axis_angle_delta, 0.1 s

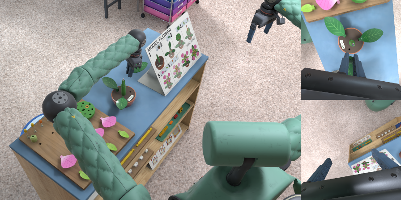R 493 -650 430, 0 0 -100, 0 100 0, 110. L 811 -160 195, 3 17 -99, 99 -17 0, 12. Camera -77 450 1293, 48 -42 -77, -60 -80 5

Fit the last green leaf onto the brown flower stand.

right position: 0.0 -0.1 -0.1
left position: 0.0 -0.1 -5.3; rotation: -0.70 -0.51 -0.50 0.2; gripper: 0.0
